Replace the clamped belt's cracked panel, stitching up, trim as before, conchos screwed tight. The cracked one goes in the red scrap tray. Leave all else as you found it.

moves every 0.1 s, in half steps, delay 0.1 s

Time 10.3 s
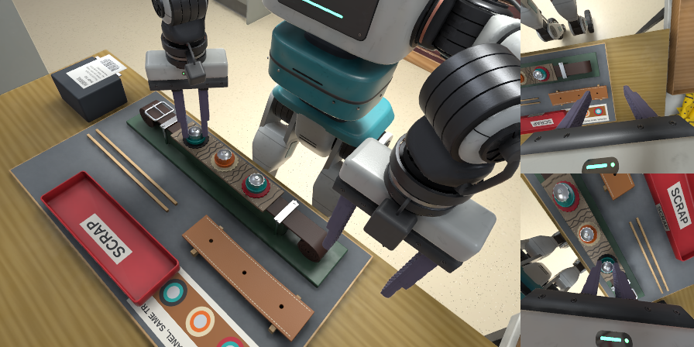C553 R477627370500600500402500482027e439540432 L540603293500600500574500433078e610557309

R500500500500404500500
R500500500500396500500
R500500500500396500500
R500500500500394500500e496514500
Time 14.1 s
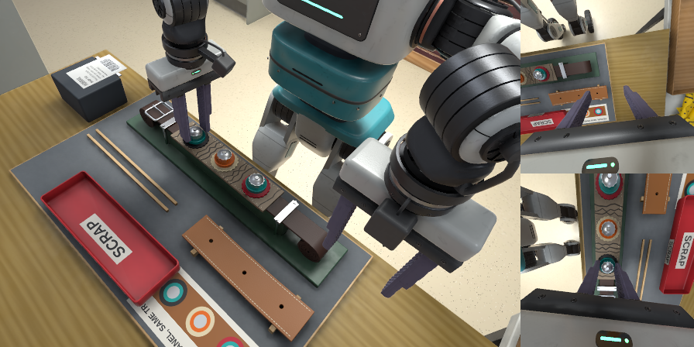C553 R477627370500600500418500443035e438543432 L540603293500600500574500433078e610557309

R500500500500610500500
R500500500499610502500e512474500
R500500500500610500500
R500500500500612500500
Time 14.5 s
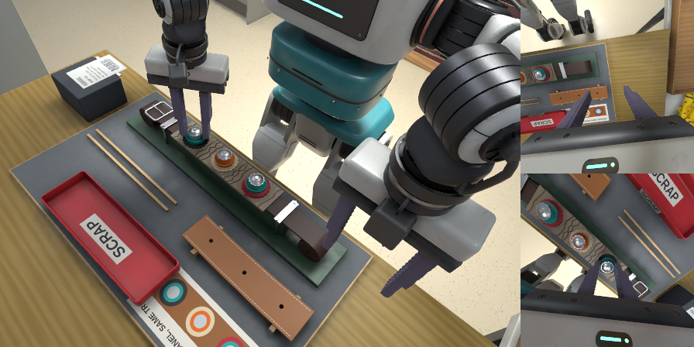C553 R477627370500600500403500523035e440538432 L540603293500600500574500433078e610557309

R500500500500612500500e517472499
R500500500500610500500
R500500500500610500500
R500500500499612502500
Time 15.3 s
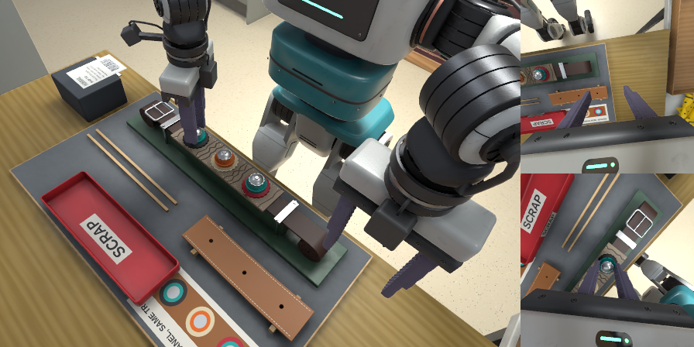C553 R477627370500600500532500595035e449526431 L540603293500600500574500433078e610557309

R500500500500524500500
R500500500
R500500500500498500484
hold
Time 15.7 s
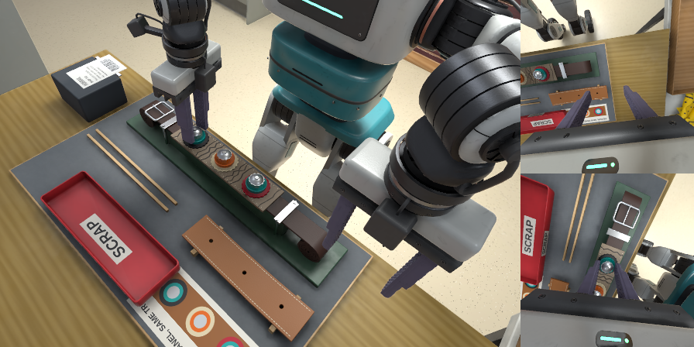C553 R477627370500600500550500587035e451524431 L540603293500600500574500433078e610557309

R500500500
hold
hold
hold
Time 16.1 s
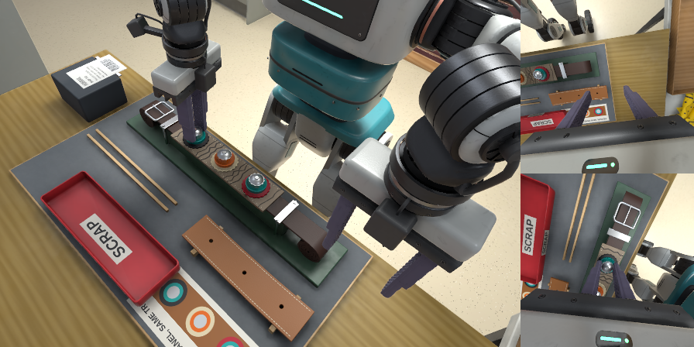C553 R477627370500600500549500587026e451524431 L540603293500600500574500433078e610557309

R500500500500494500500
R500500500500454500500
R500500500501412498500
R500500500501394498500
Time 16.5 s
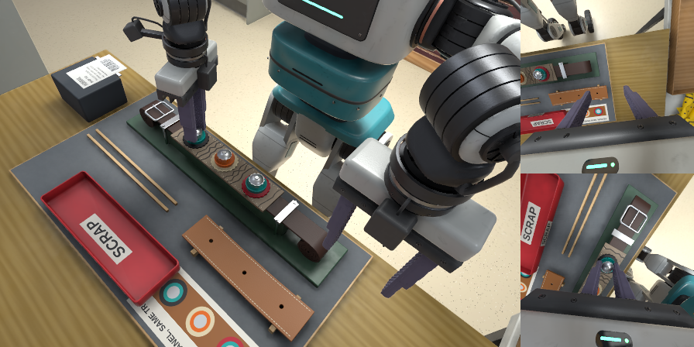C553 R477627370500600500518500598026e448527431 L540603293500600500574500433078e610557309

R500500500500390500500e478526501
R500500500500388500500
R500500500500388500500
R500500500502390501500
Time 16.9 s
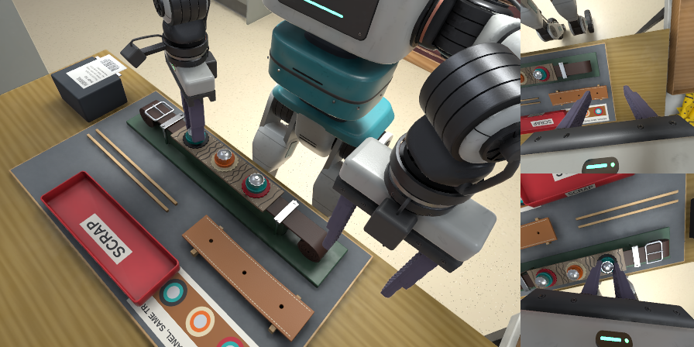C553 R477627371500600500447500585026e444531432 L540603293500600500574500433078e610557309

R500500500502390501500
R500500500502388501500e488522500
R500500500502388501500
R501500498502388501500
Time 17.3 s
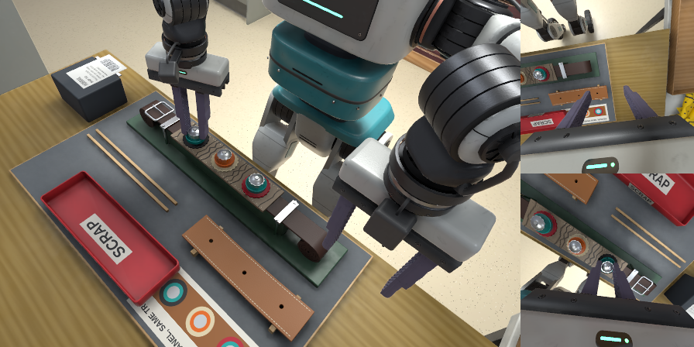C553 R477627371500600499402500518026e440538432 L540603293500600500574500433078e610557309

R501500498502390501500e490520497
R501500498500390500500
R501500498500388500500
R501500498500388500500e493516500
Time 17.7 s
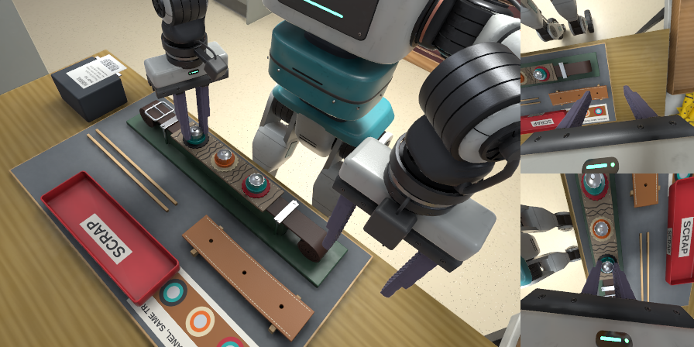C553 R477627371500600500420500440026e438543432 L540603293500600500574500433078e610557309

R501500498500390500500
R501500498500388500500
R503500499500388500500
R503500499500390500500e496514500
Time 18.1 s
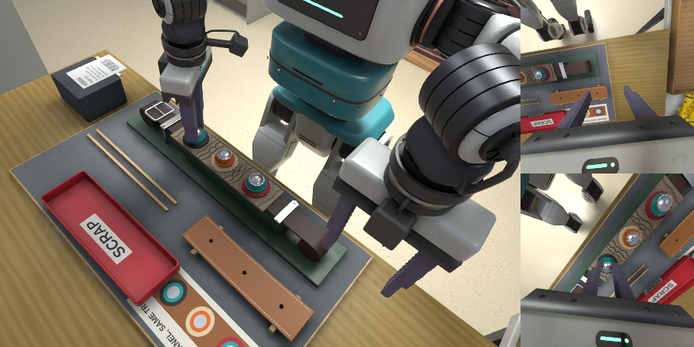C553 R477627370500600500502500400026e436548432 L540603293500600500574500433078e610557309

R503500499500390500500
R503500499501388498500
R502500501501388498500e496514500
R502500501500388500500
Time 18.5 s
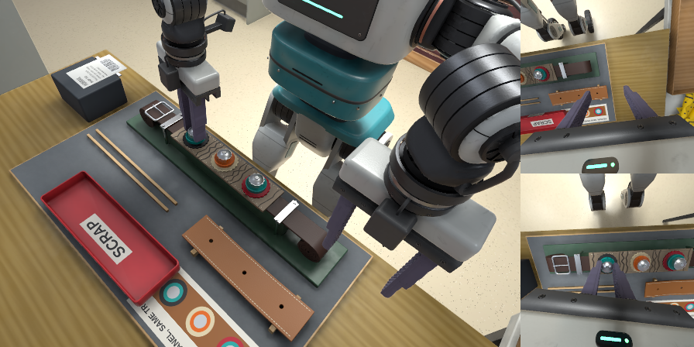C553 R477627370500600500568500427026e435551432 L540603293500600500574500433078e610557309

R502500501500388500500
R502500501500388500500
R502500501500396500510e499508497
R502500501500436500509
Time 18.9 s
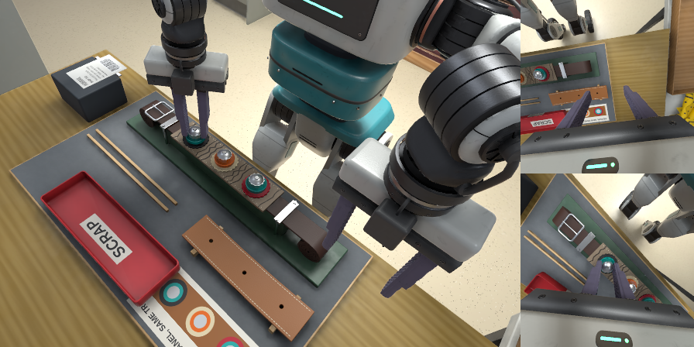C553 R477627370500600500600500501026e434554432 L540603293500600500574500433078e610557309

R502500501500478500500
hold
hold
R500500500500500500500
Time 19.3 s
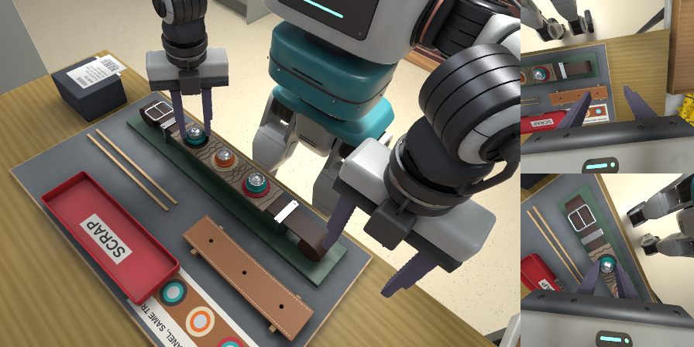C553 R477627371500600500598500520035e434554432 L540603293500600500574500433078e610557309

R498500499
hold
hold
hold
R500500500500546500500
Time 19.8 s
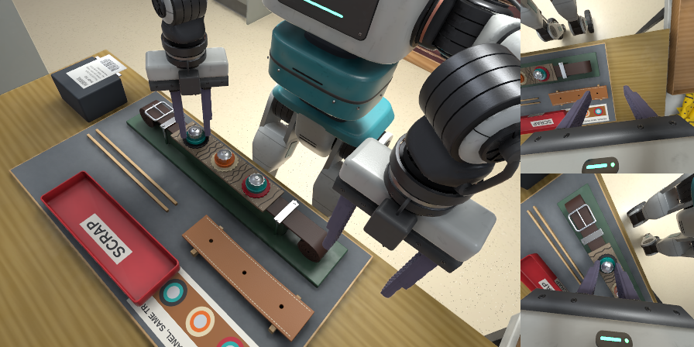C553 R477627370500600500598500520035e434554432 L540603293500600500574500433078e610557309

R500500500500592500500
R500500500500610500500e504484500
R500500500500612500500
R500498500500612500500
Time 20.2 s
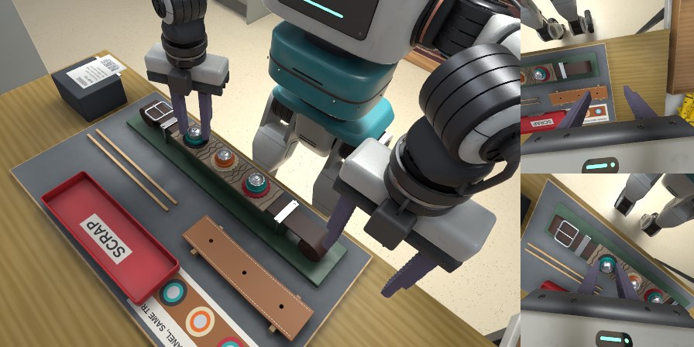C553 R477627370500600500594500466035e434553432 L540603293500600500574500433078e610557309

R500500500500610500500e504484500
R500500500500610500500
R500500500500612500500
R500500500500612500500e506480501
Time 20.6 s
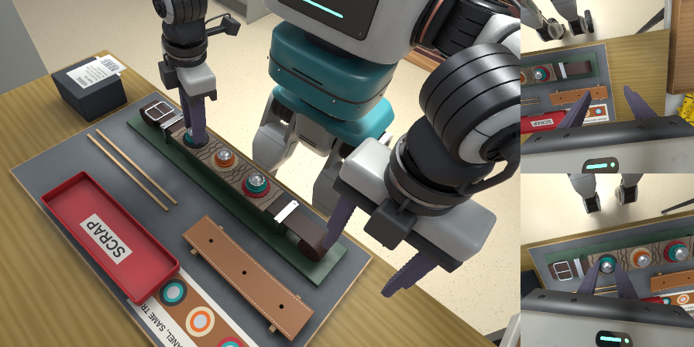C553 R477627370500600500538500408035e436549432 L540603293500600500574500433078e610557309

R500500500500610500500
R500500500498610499500
R500500500498612499500e508480502
R500500500500612500500
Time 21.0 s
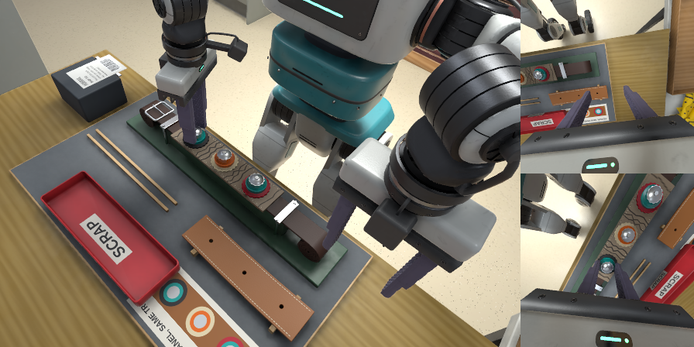C553 R477627370500600500448500415035e437544432 L540603293500600500574500433078e610557309

R500498500500610500500
R500500500500610500500
R500502500500612500500e513476498
R500500500500612500500
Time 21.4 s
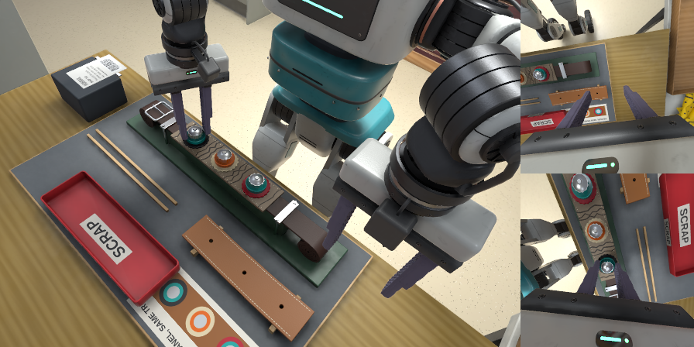C553 R477627370500600500404500471035e439542432 L540603293500600500574500433078e610557309

R500498500500610500500
R500500500500610500500
R500500500500610500500e518472497
R500500500500612500500
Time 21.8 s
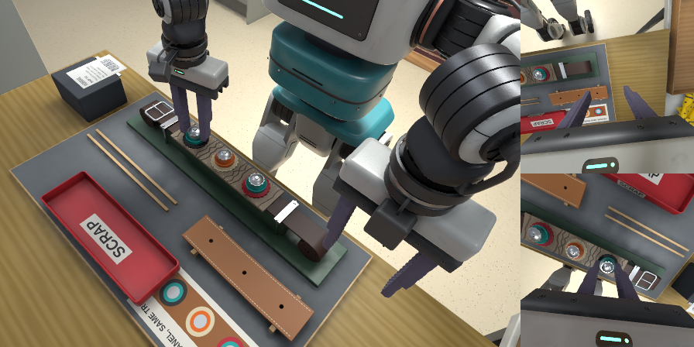C553 R477627370500600500414500552035e441536432 L540603293500600500574500433078e610557309

R500500500500612500500
R500500500500610500500
R500500500502610501500
R500500500502610501500e529466494
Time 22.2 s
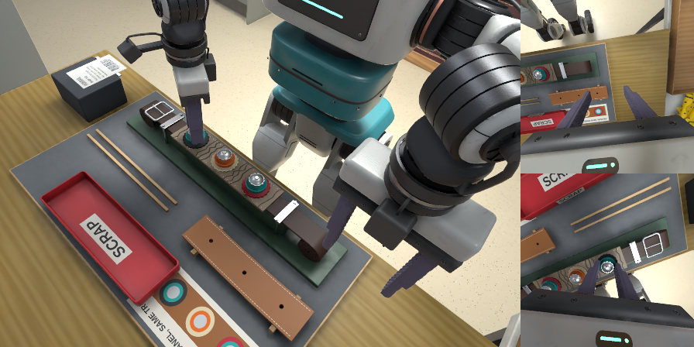C553 R477627370500600500481500598035e445530432 L540603293500600500574500433078e610557309

R500500500500604500500
R500500500500566500500
hold
R500500500 L500500500
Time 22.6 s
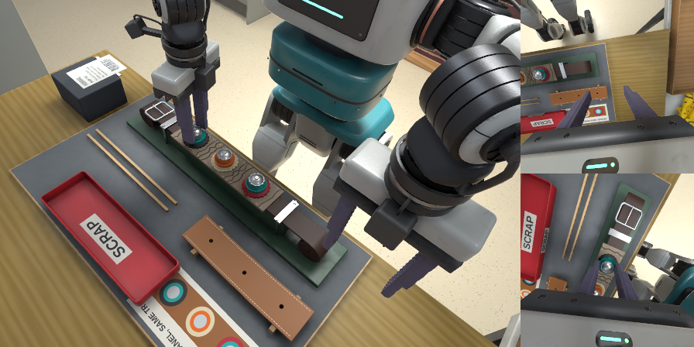C553 R477627370500600500548500587035e450525431 L540603293500600500574500433078e610557309

R500500500500500500484
hold
R500500500
hold
hold
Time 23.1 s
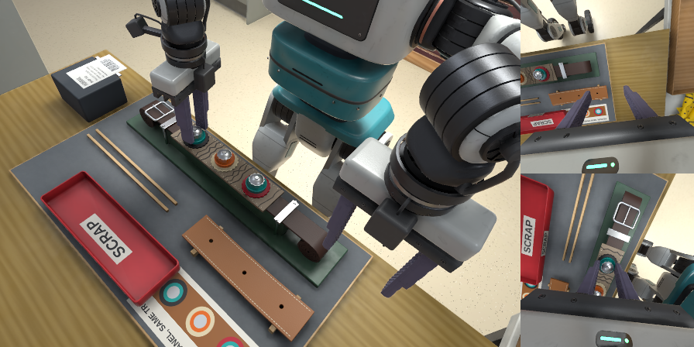C553 R477627370500600500550499587027e450525431 L540603293500600500574500433078e610557309

hold
R500500500500492500500
R500500500500452500500
R500500500500412500500
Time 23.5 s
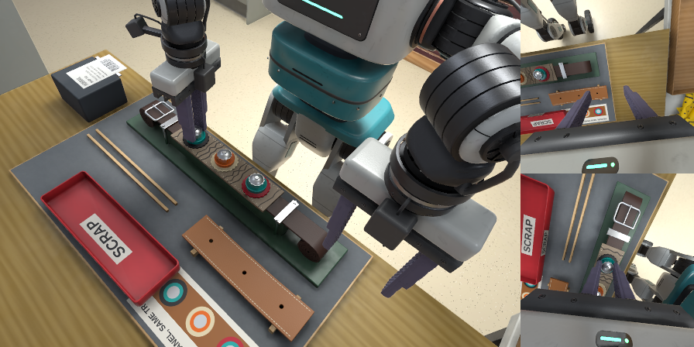C553 R477627370500600501548499588026e450525431 L540603293500600500574500433078e610557309

R500500500500394500500
R500500500500390500500
R500500500500388500500
R500500500500388500500e482524503
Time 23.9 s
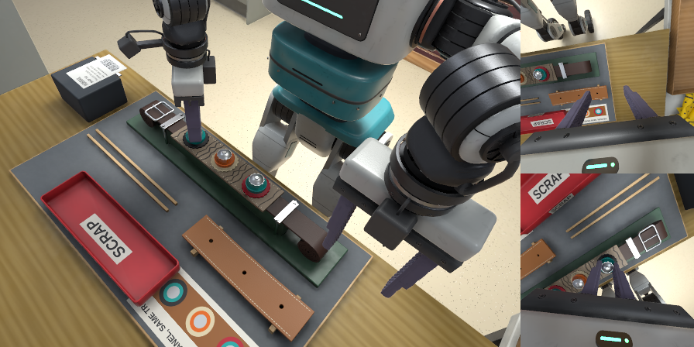C553 R477627370500600500477499597026e445531432 L540603293500600500574500433078e610557309

R500500500501390498500
R500500500501390498500
R500500500500388500500
R500500500500388500500e487520502
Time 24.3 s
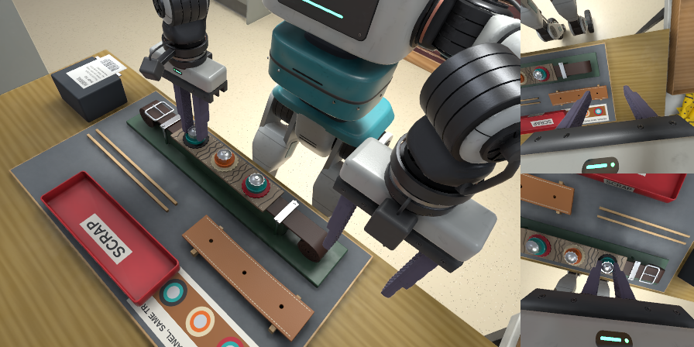C553 R477627370500600500412499548026e441537432 L540603293500600500574500433078e610557309

R500500500500390500500
R500500500501390498500
R500500500501388498500
R500500500500388500500e493518500
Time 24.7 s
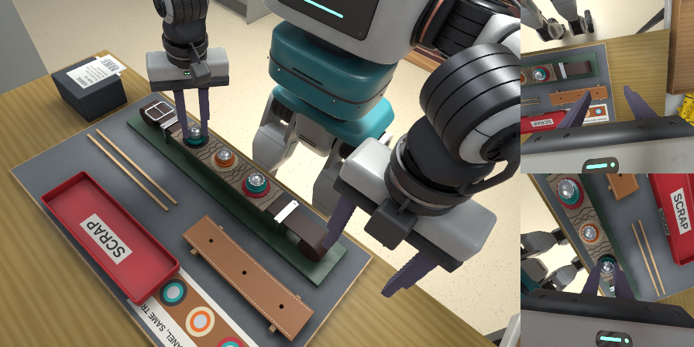C553 R477627370500600500406500467026e438542432 L540603293500600500574500433078e610557309

R500500500500390500500
R500500500501390498500
R500500500501388498500e493516500
R500500500501388498500
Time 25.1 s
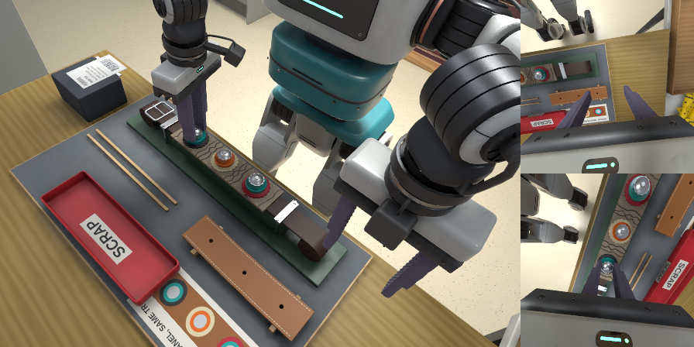C553 R477627370500600500461499408026e436546432 L540603293500600500574500433078e610557309

R500500500500388500500
R500500500500390500500
R500500500500390500500
R500500500502388501500e499508497
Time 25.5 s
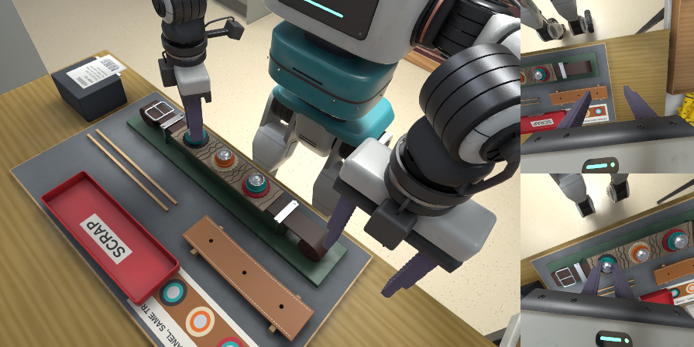C553 R477627370500600499542499409026e435550432 L540603293500600500574500433078e610557309

R500500500502388501500
R500500500502388501500
R500500500502388501500
R500500500502396501510
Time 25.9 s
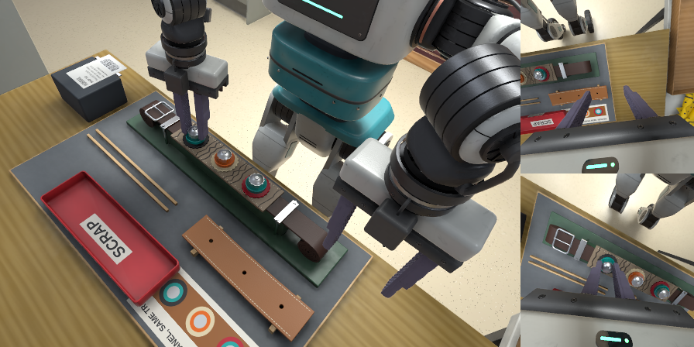C553 R477627370500600500596499471026e434553432 L540603293500600500574500433078e610557309

R500500500500436500509e501500498
R500500500500478500500
hold
hold
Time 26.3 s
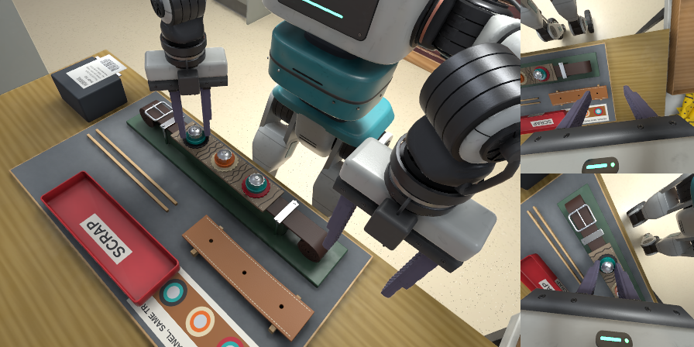C553 R477627370501600500598500520036e434554432 L540603293500600500574500433078e610557309

hold
hold
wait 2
R500500500500546500500
R500500500500592500500
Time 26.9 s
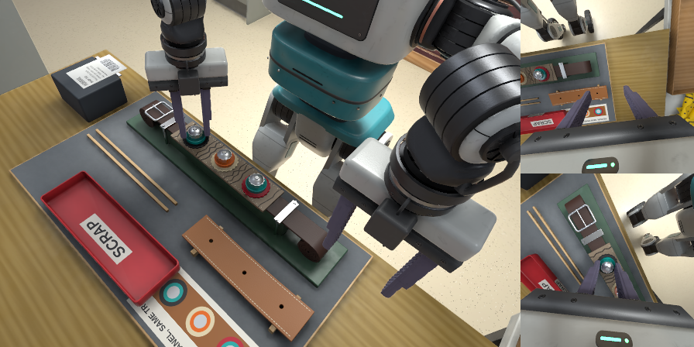C553 R477627370500600500599499515035e434554432 L540603293500600500574500433078e610557309

R502500501500608500500
R502500501500610500500e504484500
R500500500500612500500
R500500500500612500500
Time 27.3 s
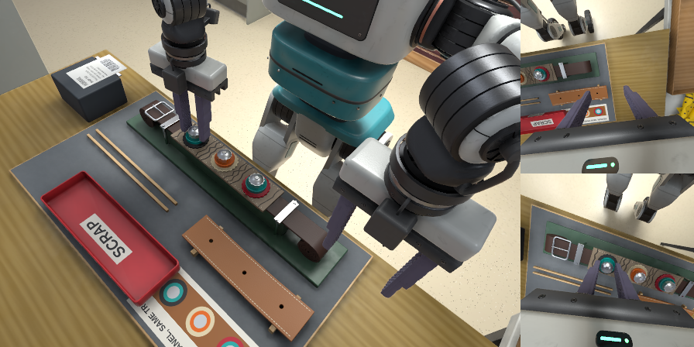C553 R477627371500600500572500431035e435551432 L540603293500600500574500433078e610557309

R500500500500612500500e505484499
R500500500500610500500
R501498498500610500500
R498500499500612500500e506480501
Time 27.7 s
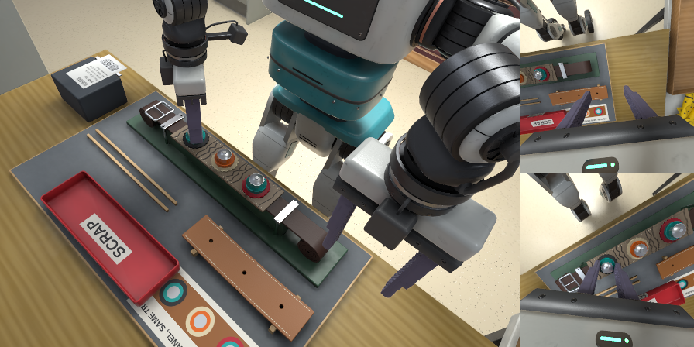C553 R477627371500600500508500400035e436549432 L540603293500600500574500433078e610557309

R498500499500612500500
R500500500500610500500
R500500500500610500500e509478501
R500500500500612500500
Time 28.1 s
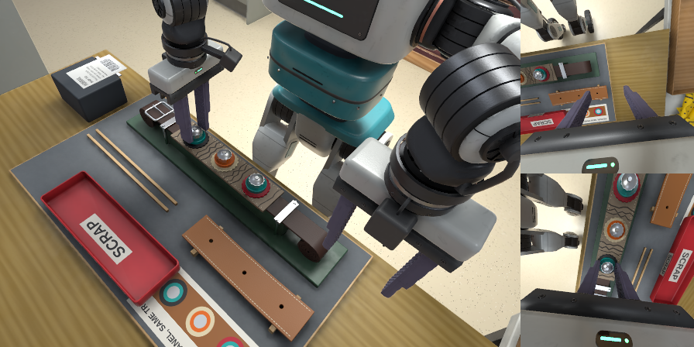C553 R477627370500600500431500427035e437545432 L540603293500600500574500433078e610557309

R500500500500612500500
R500500500499610502500
R500500500499610502500e512474500
R500500500500612500500
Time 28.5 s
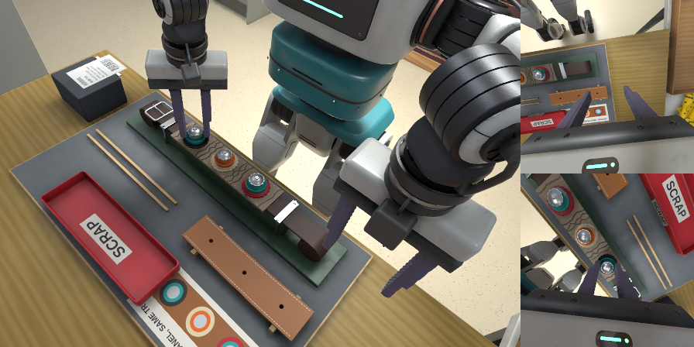C553 R477627370500600500400500502035e439541432 L540603293500600500574500433078e610557309

R500500500500612500500
R500500500500610500500e516474500
R500500500500610500500
R500500500500610500500
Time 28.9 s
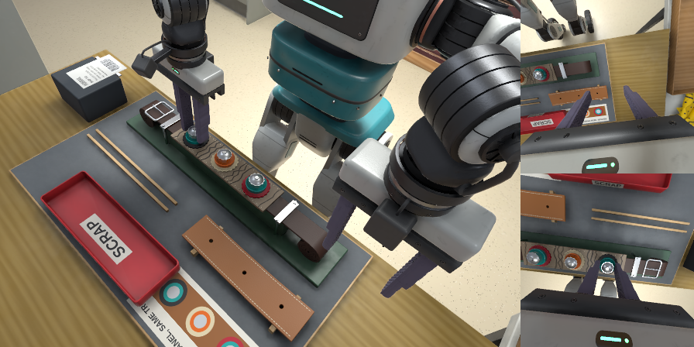C553 R477627370500600500435500576035e442535432 L540603293500600500574500433078e610557309

R500500500500612500500
R502500501500612500500e524466498
R502500501499610502500
R500498500499602502500
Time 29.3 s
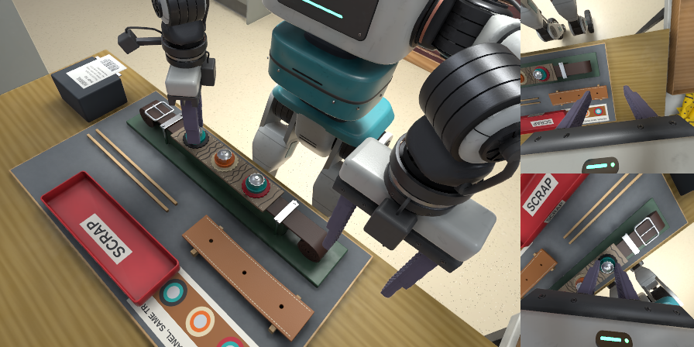C553 R477627370500600500512500599035e446529432 L540603293500600500574500433078e610557309

R500500500500564500500
R499500502501524498500
hold
R500500500500500500484
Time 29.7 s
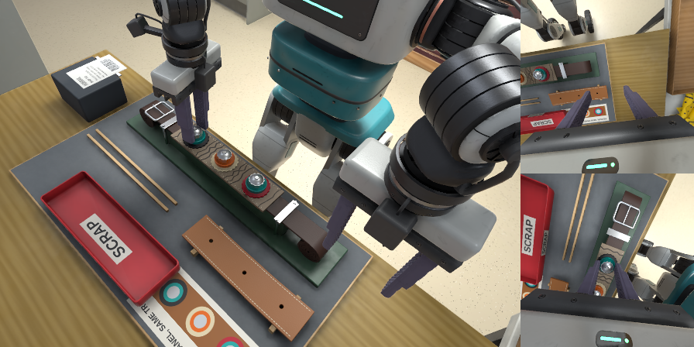C553 R477627371500600500550500587035e450525431 L540603293500600500574500433078e610557309

hold
hold
hold
hold
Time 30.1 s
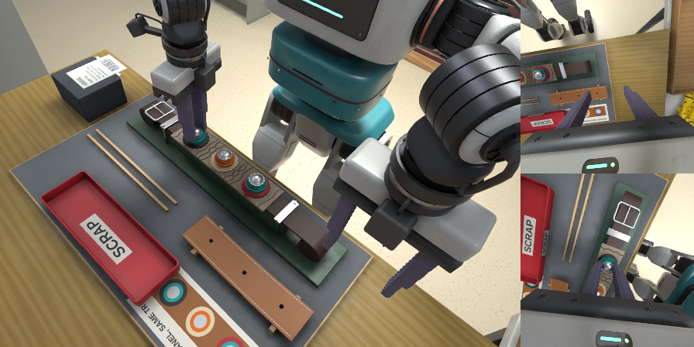C553 R477627370500600500550500587025e450525431 L540603293500600500574500433078e610557309

hold
R500500500502492501500
R500500500502452501500
R500500500500412500500
R500500500500394500500
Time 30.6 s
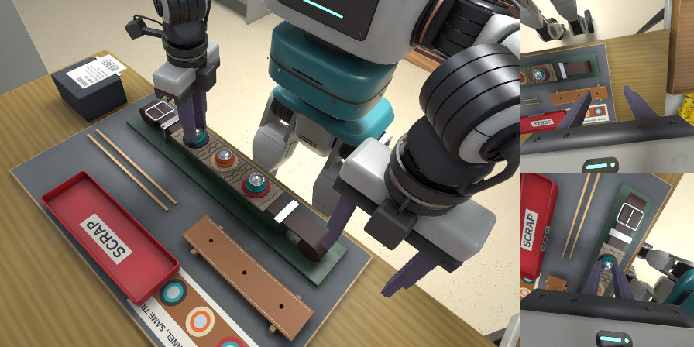C553 R477627370500600500536500593025e449526431 L540603293500600500574500433078e610557309

R500500500500390500500
R500500500500388500500
R500500500500388500500
R500500500500388500500e486522501
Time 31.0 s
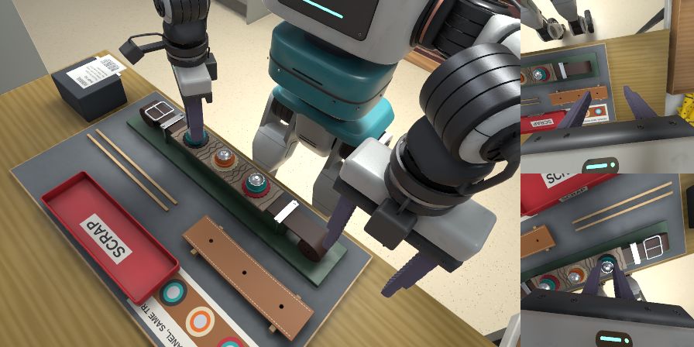C553 R477627371500600500457500590025e443533432 L540603293500600500574500433078e610557309

R500500500500390500500
R500500500502390501500
R501500498502388501500
R501500498502388501500
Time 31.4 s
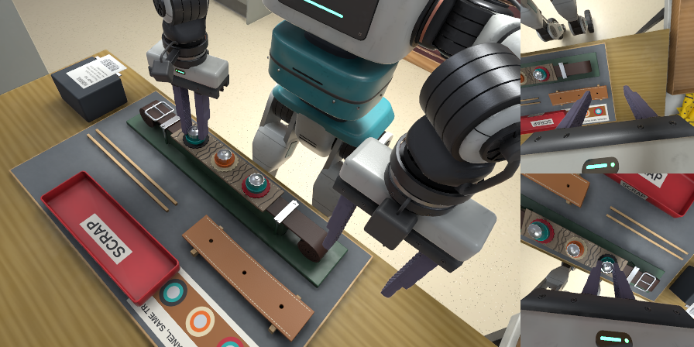C553 R477627371500600499404500529025e440538432 L540603293500600500574500433078e610557309

R500500500501390498500e492518502
R500500500499390497500
R501500498500388500500
R501500498500388500500
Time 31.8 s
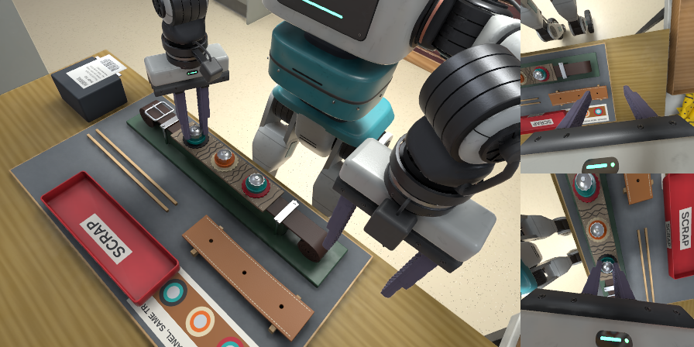C553 R477627371500600500414500448025e438543432 L540603293500600500574500433078e610557309

R501500498500390500500e493516500
R501500498501390498500
R502500501500388500500
R502500501500388500500e495514501
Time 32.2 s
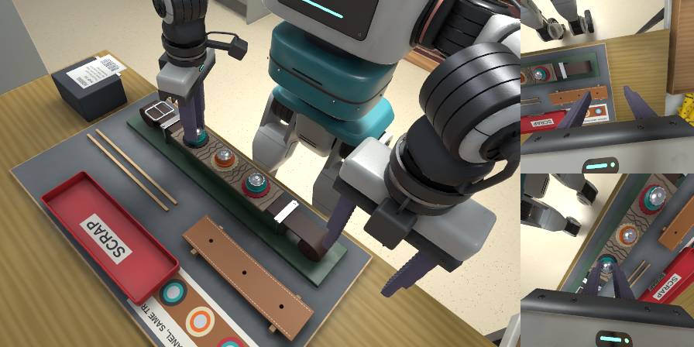C553 R477627370500600500481500402025e436547432 L540603293500600500574500433078e610557309

R502500501500390500500
R502500501501390498500
R502500501501388498500
R502500501500388500500e499508497
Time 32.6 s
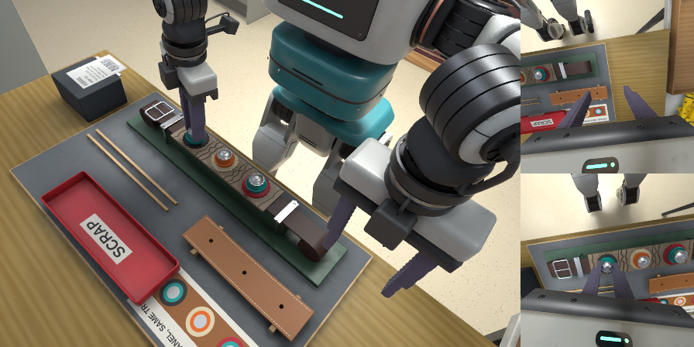C553 R477627370500600500560500420025e435551432 L540603293500600500574500433078e610557309

R502498501500390500500
R502498501500390500500
R500500500502396501500
R500496500502434501500
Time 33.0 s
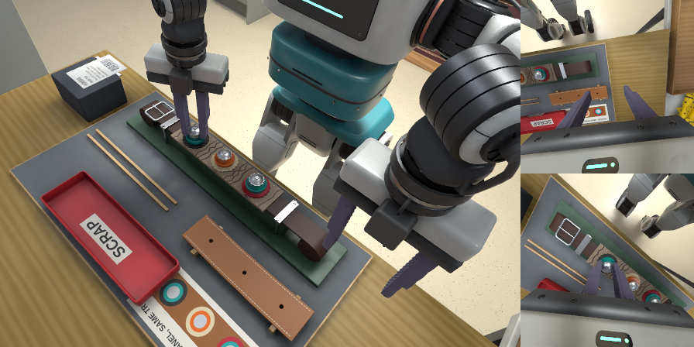C553 R477627370500600500600500491025e434554432 L540603293500600500574500433078e610557309

R500492500500476500500
hold
hold
hold
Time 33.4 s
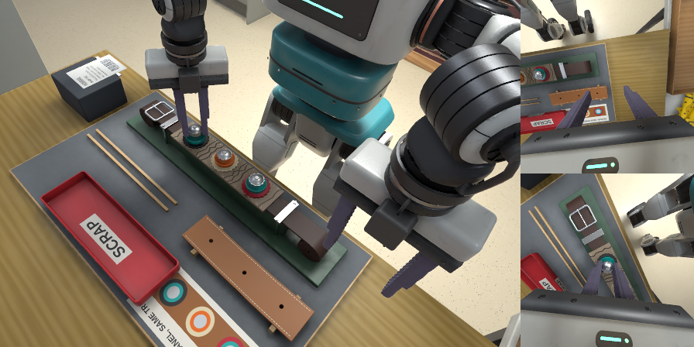C553 R477626370500600500598500520025e434555432 L540603293500600500574500433078e610557309

R500488500500506500500
R498476499500510500500
R485474493500520500500
R469482489500530500500
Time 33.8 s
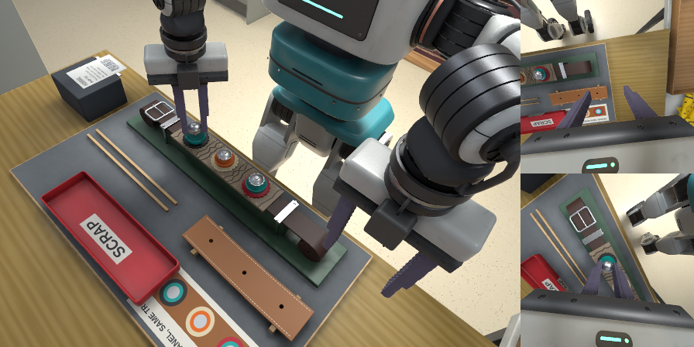C553 R477623370500600500599500516025e434554432 L540603293500600500574500433078e610557309

R456490483500536500500e500488507
R451496480500538500500
R451504480500538500500
R455512482500538500500
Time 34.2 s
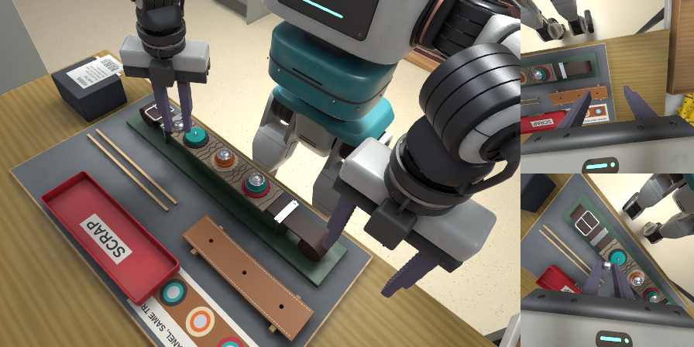C553 R469621367501600500600499491025e434552434 L540603293500600500574500433078e610557309

R463520484500538500500
R471528490499538502500
R481538493499538502500
R490548497500538500500
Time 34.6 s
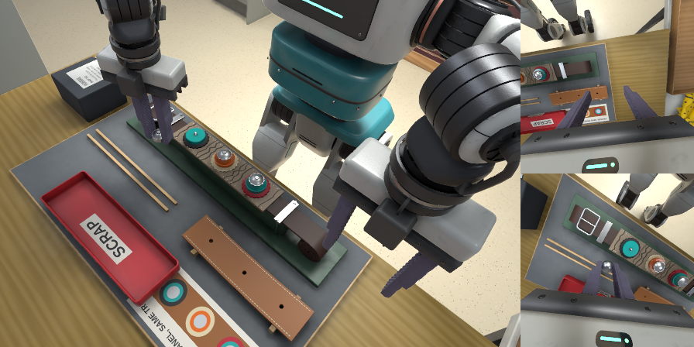C553 R460625364501600500593500463025e433554434 L540603293500600500574500433078e610557309

R497554498500538500500
R499556497499534502500
R500560500500526500500
R502560501500516500500
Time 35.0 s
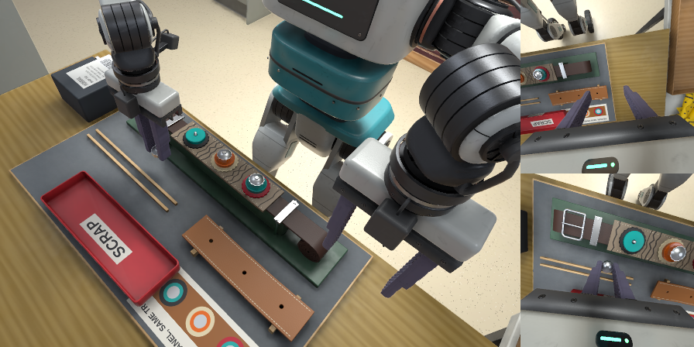C553 R459636363500600500579500439025e433559433 L540603293500600500574500433078e610557309

R500548500e499514497
R500532500500502500515
R500514500
hold
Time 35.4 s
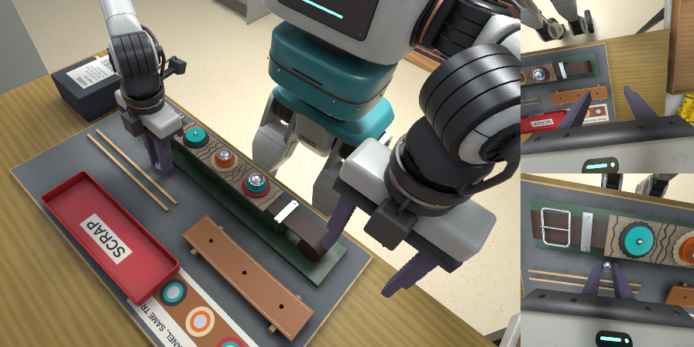C553 R459647363500600500574500433025e433563431 L540603293500600500574500433078e610557309

hold
hold
hold
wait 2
R500486500
